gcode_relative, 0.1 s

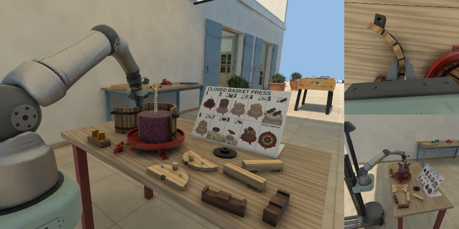R 680 357 133, 26 3 -97, 14 -99 0, 15. Base. Camera -27 -483 361, 74 63 -23, 65 -76 1

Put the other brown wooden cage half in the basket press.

G91 G1 X0.3 Y-0.2 Z0.4 A0.0 B0.0 C0.0 S0.0
